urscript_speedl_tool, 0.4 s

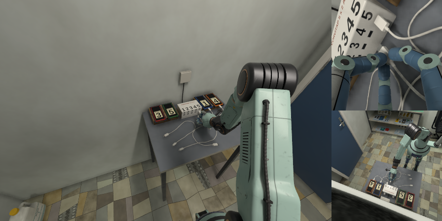R 239 659 599, -24 61 75, 20 79 -58, 8, tips 0 -8 143, 14 3 145, -13 3 145. Base. Camera 713, 0 70 71, 100 0 0

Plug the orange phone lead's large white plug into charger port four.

speedl(in_tool([0.000, -0.007, 0.011, 0.02, 0.00, -0.01]), a=5)
rq_move(255)
set_thumb([0.000, 0.000, 0.000])
set_index([0.000, 0.000, 0.000])
set_middle([0.000, 0.000, 0.000])
set_base([0.000, 0.000, 0.000])
